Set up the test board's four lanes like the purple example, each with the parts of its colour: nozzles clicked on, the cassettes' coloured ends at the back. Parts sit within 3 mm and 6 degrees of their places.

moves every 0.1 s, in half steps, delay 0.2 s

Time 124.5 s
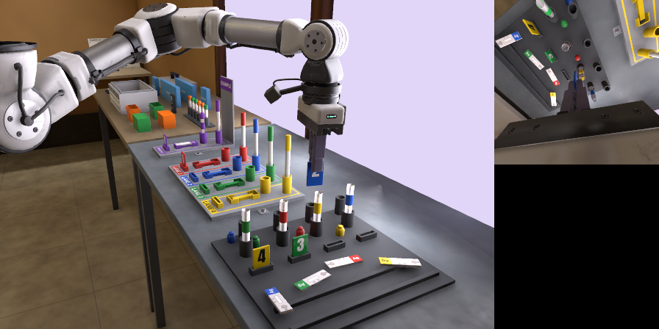C521 R532572424500600500485500599003e454510471

R420524585500546500500
R420524585499546502500
R419522586499546502500
R420524585500548500500
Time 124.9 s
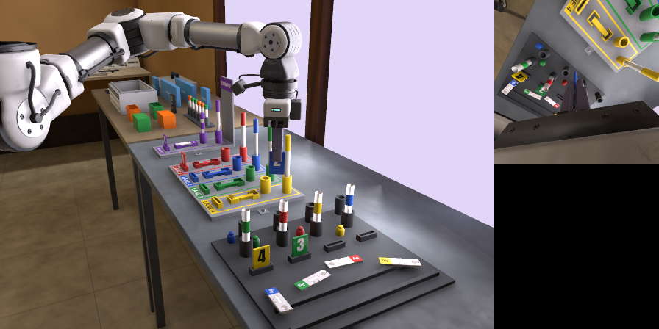C521 R515574442500600500520500598003e434513482

R420524585500548500500
R420524585500548500500
R420522585500548500500
R420522585502548501500
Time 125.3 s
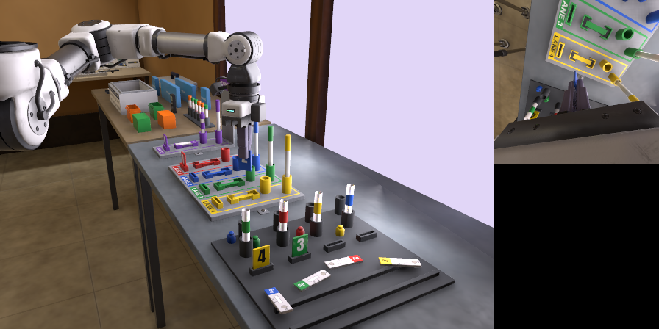C521 R499579460500600500551500586003e412519488

R420524585502546501500
R420524585500546500500
R426522580500538500500
R433522573500530500500
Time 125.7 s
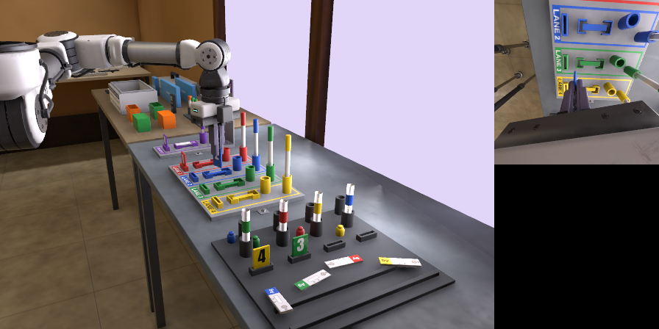C521 R482584478500600501577499564003e391525488

R449530553502518501500
R467536534502510501500
R485532516
R495522507e496520500
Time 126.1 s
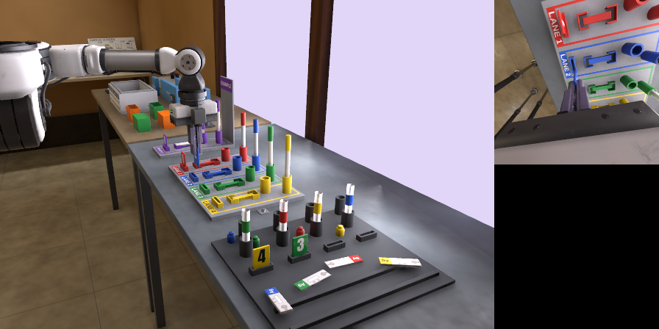C521 R468589493501600500589499546003e377530485

R500512500e504514501
R500506500
hold
hold
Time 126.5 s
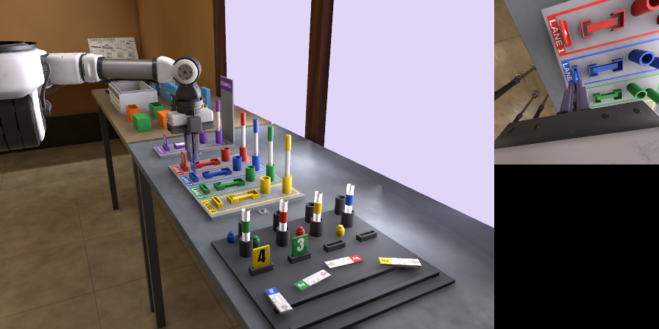C521 R466594495500600501590499544003e375533484

hold
hold
R500506500499500502500
R499510502
R499520502
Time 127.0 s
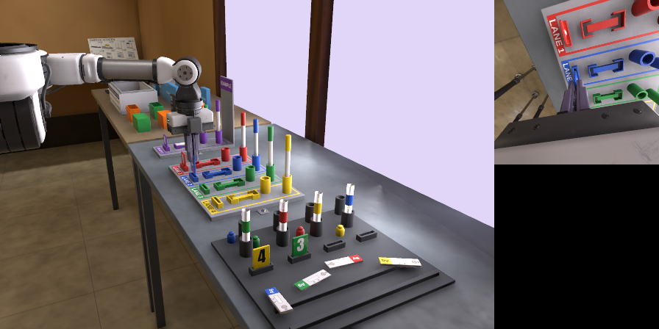C521 R466595495500600501590499544003e375533484

R500524500
R501522498
R500514500
R500508500
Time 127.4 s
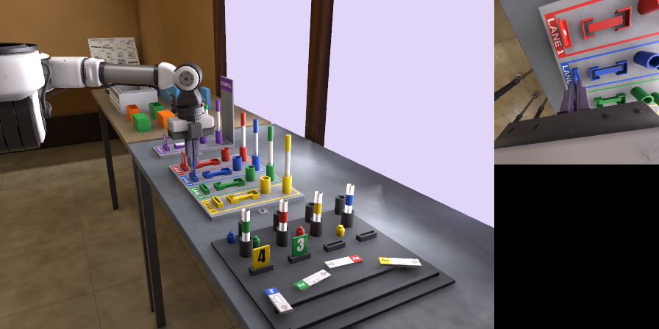C521 R466599495499600500590500544003e376535485

hold
hold
hold
R500500500502500501512
hold
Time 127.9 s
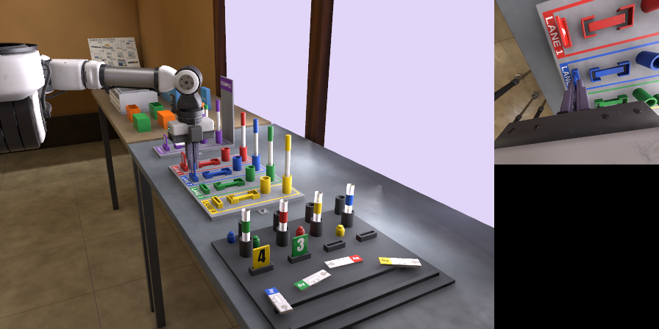C521 R466600495500600500590500544003e376536485

R500500500500500500500
hold
hold
hold
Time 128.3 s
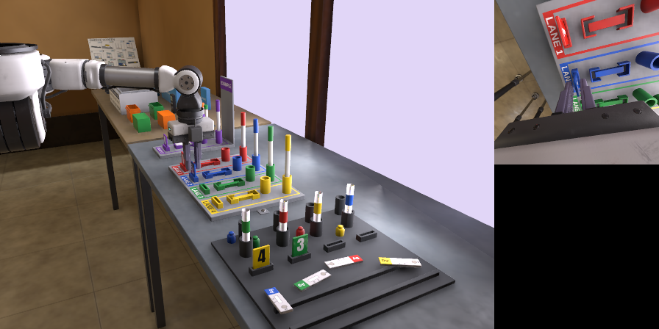C521 R466600495499600501590500544015e376536485

hold
hold
hold
hold
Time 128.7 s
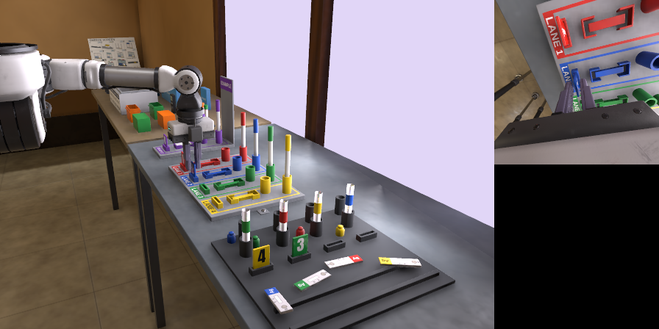C521 R466600495499600501590500544015e376536485

hold
hold
hold
R500486500
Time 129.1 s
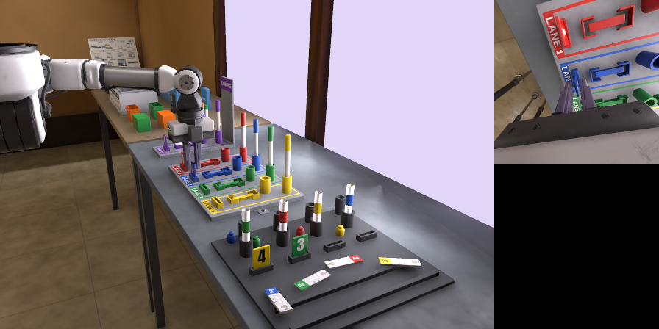C521 R466600495499600501590500544015e376536485

R500470500500500500505
R502448494500498500500
R510432485500496500500
R527428459500486500500
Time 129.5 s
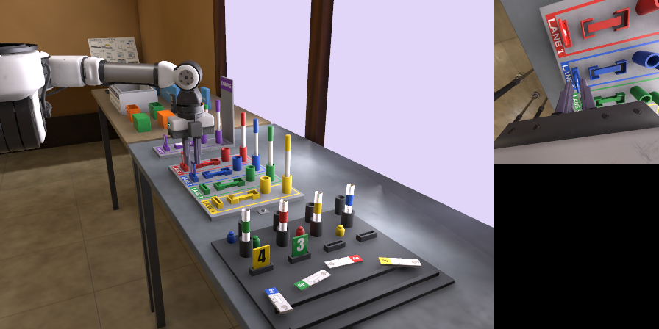C521 R466596495499600501590500544015e376534485

R545438434500474500500
R557456415500462500500
R562472406500454500500
R561484404500450500500
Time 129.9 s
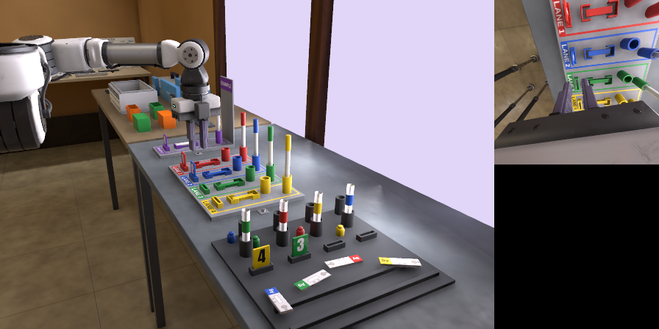C521 R472582485500600501583500556020e380526485

R563490404500448500500
R564494403498448499500
R564494403498448499500
R563494404500448500500e598478496
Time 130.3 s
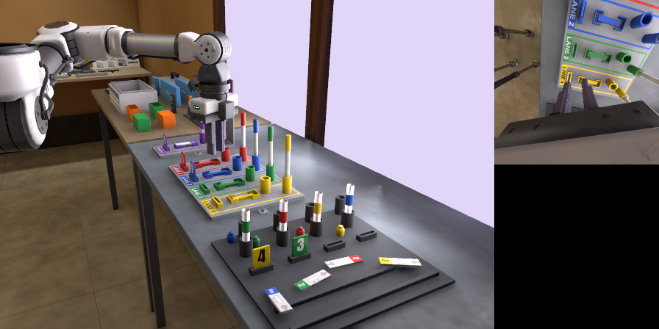C521 R486579465499600501558499581020e396519487

R564494403500450500500
R564496403500450500500
R564496403500448500500
R564498403501448498500
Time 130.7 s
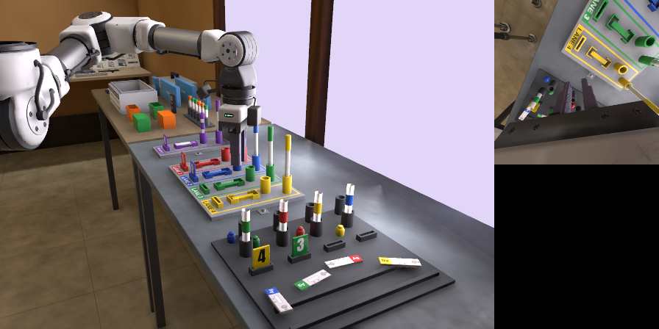C521 R499578444499600501525500597020e416514486

R563502404501450498500
R563510404500450500500e600496458
R562518406498450499500e601528460
R558534411498454499500e595540460
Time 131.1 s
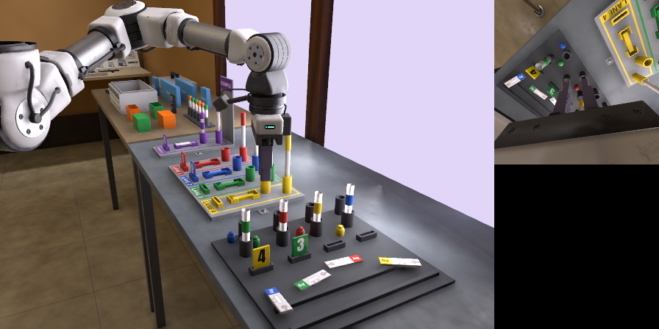C521 R512578424499600501489499599020e438509479

R552546422501462498500e583532457
R537554444501474498500
R521556468500486500500
R510544487
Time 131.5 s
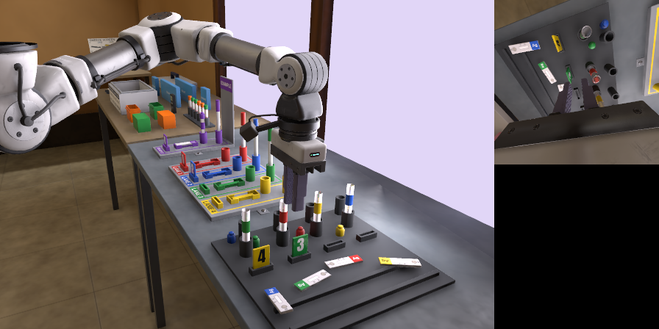C521 R524585406499600500460499592020e458515470

R504526495
R500512500
R500506500
hold
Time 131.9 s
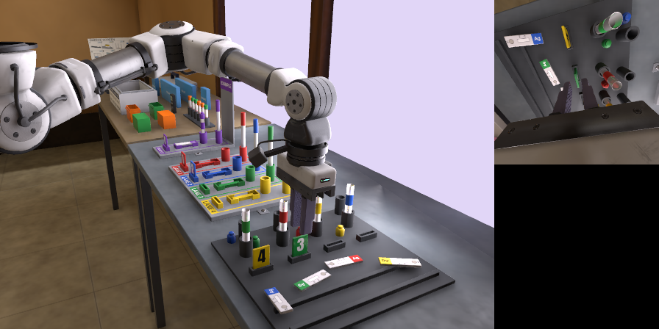C521 R526593403499600500456499590020e464519467

hold
hold
R499508502501498498500
R499516502500498496500
R500528500
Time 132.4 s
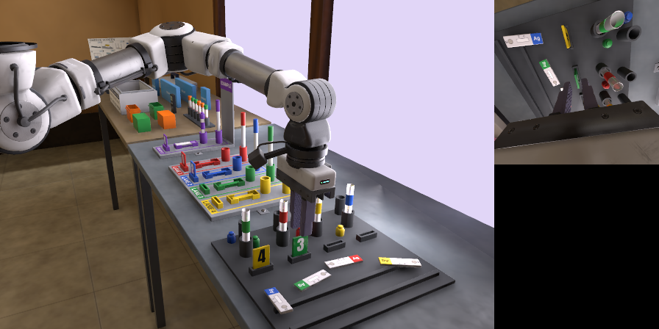C521 R526594403499600500456499590020e464519467

R500534500
R500530500
R500518500
R500508500
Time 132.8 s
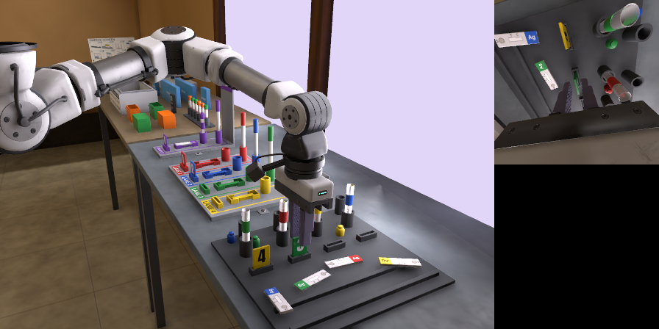C521 R526600404501600500456500590020e464522468

hold
hold
R500500500500500500480
hold
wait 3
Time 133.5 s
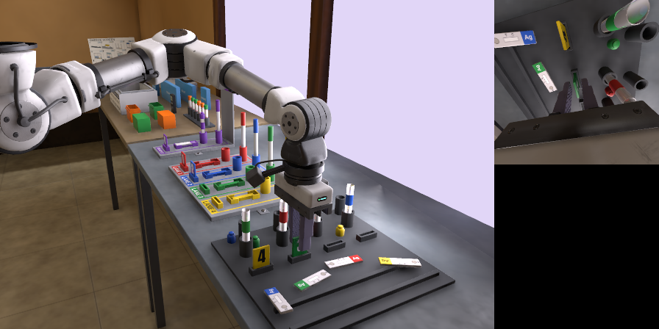C521 R526602404501600500456500590020e464523468

hold
hold
hold
R500488500
R500474500
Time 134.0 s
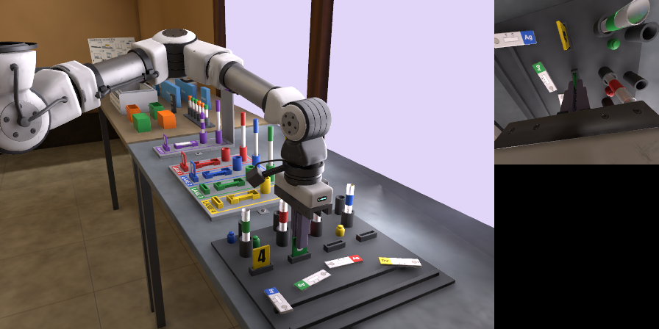C521 R526602404501600500456500590003e464523468

R499448502500502500500
R496426505500508500500
R490406515500520500500
R481402527502534501500
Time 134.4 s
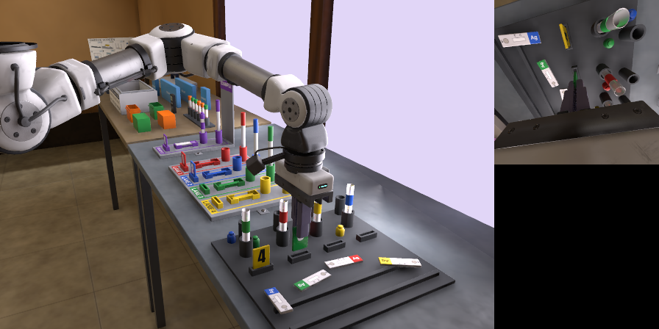C521 R526594404501600500457500590003e463520468

R468416548500544500500
R456438564500550500500
R445466581499552502500
R437490589501556503500
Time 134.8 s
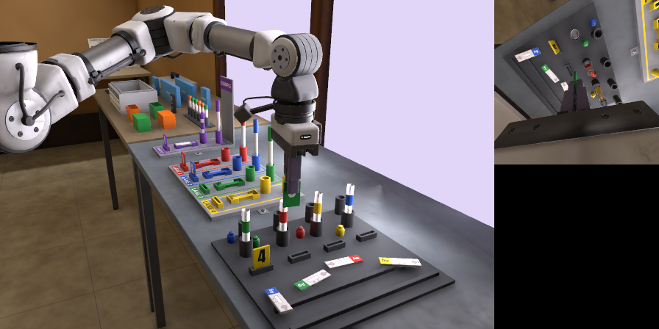C521 R521575411501600500481500598003e455512471

R432512596500558500500
R432524596500558500500
R432530596500558500500
R432532596502560501500e396544530
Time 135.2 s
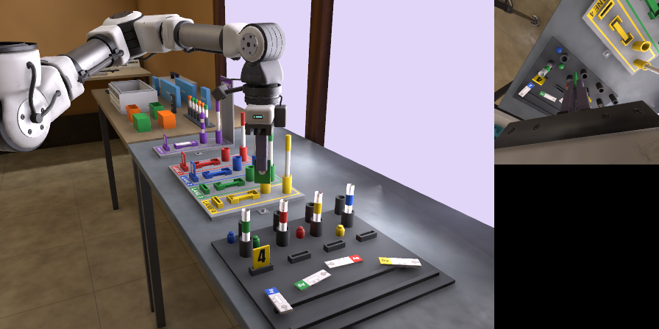C521 R507574430501600500521500598003e435514482

R432530596502560501500e394546523
R432530596500560500500
R432530596500560500500
R433530594500558500500
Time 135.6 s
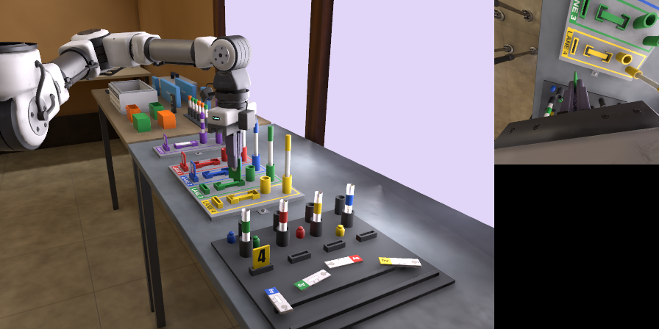C521 R493581450501600500560500580003e413523489

R438526587502550501500
R445526580502540501500
R460534559500526500500
R475540537500514500500
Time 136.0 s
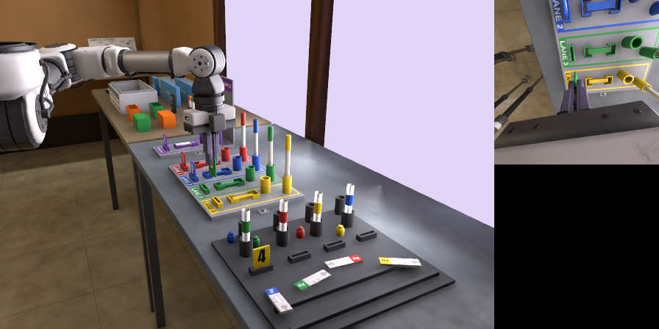C521 R480587469501600499585499552003e392531489

R489532517
R495522507
R499512502
hold
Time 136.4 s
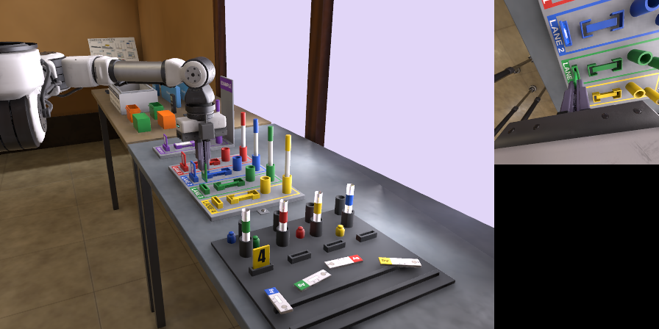C521 R475594477501600499590499544003e384535487

hold
R501500498
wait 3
R500502500
R498506499501500503500
R498514499
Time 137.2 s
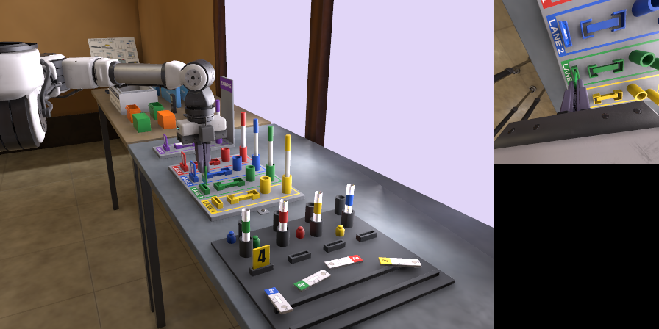C521 R475595477501600500590499544003e384536487

R501518498
R501522498
R500522500
R500516500
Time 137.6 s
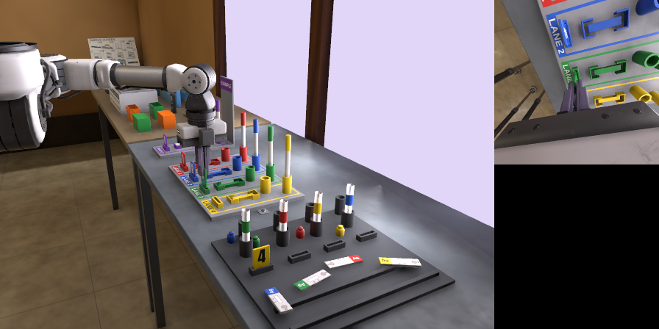C521 R475597476500600500590500544003e385537487

R500510500
hold
hold
hold
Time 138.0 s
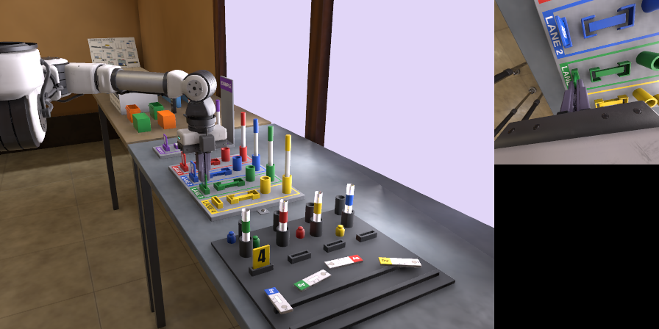C521 R475601476500600500590500544003e385538488

R500500500500500500512
hold
hold
hold
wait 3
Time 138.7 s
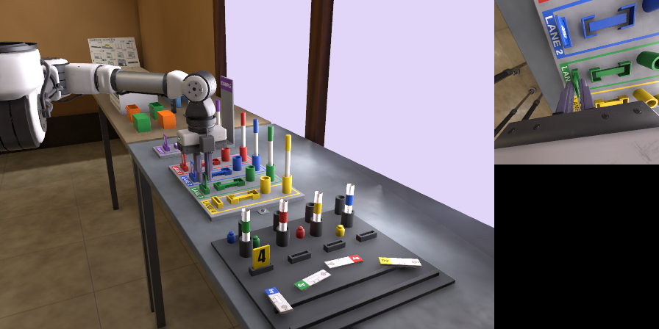C521 R475601476500600500590500544015e385538488

hold
hold
hold
hold
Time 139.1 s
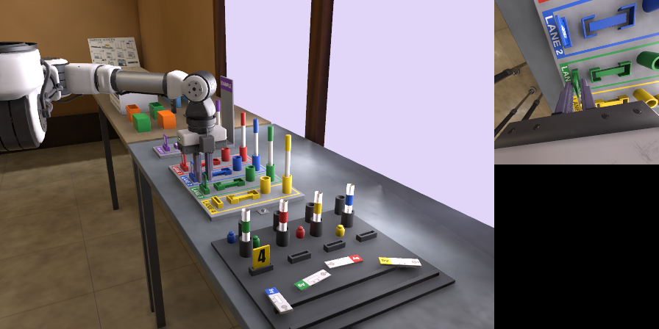C521 R475601476500600500590500544015e385538488

R500488500
R500470500500500500505
R502446494
R507428483500494500500
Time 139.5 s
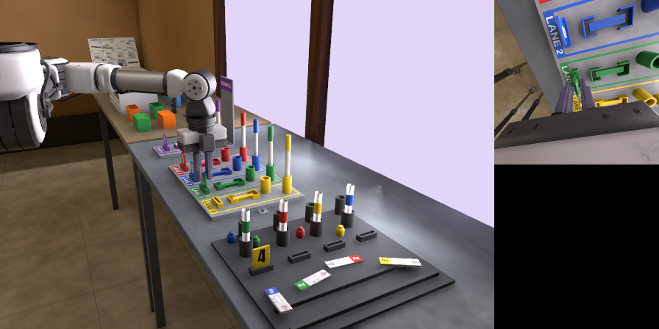C521 R475599476500600500590500544015e385538487

R520428454500478500500
R532438422500460500500
R540456402500448500500e568464507
R541470394499440502500e581468506
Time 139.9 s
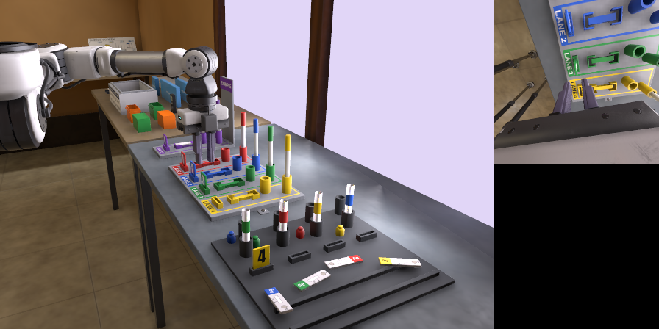C521 R478585470500600500585500553020e387531488

R543482390499436502500
R546488389500436500500
R546492389500436500500
R545492391500436500500
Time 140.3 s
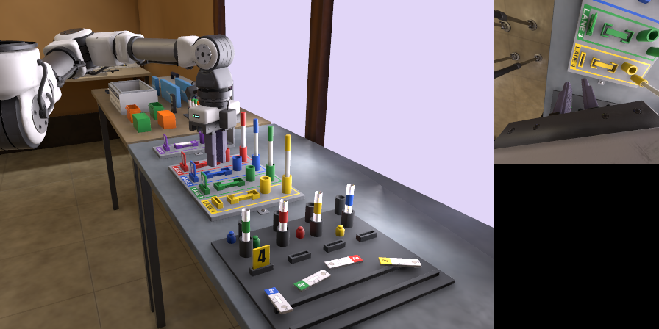C521 R486579447499600501555500584020e403523489

R545496391500436500500
R546500389500436500500
R546508389500436500500
R545514391499436497500
